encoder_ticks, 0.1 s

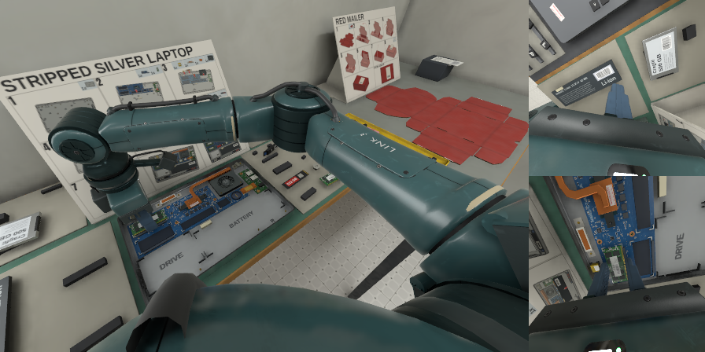R joints 87 -6 -89 76 87 -90 155, 413 121 27, 0 0 -100, -95 -30 0, 29. L joints 112 80 -100 117 -82 98 -75, 368 369 110, 0 0 -100, 92 -38 0, 0. Torso joints 256. Base. Head -20 46. Camera 105 -27 403, 66 -24 -72, -34 -94 0
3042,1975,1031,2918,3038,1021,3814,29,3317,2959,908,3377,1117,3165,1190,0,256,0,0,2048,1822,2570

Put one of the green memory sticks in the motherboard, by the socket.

3042,1975,1031,2916,3039,1021,3812,44,3318,2959,908,3377,1118,3166,1190,0,256,0,0,2048,1822,2570
